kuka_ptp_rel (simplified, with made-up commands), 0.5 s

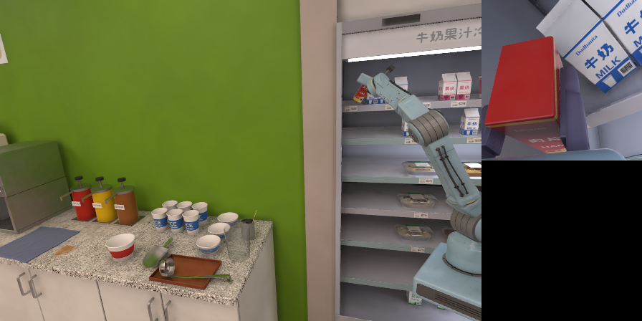R joints -58 30 -106 77 -21 30 -116, 538 -191 722, 54 -84 0, -72 -46 -52, 39. Torso joints 594. Base. Camera -117 1254 777, 73 -64 -25, -67 -74 -8

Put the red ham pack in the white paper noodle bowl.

PTP_REL {A1 18.31, A2 -3.38, A3 21.04, A4 -11.68, A5 -5.04, A6 -3.18, A7 -14.11}
GRIP(35.4)
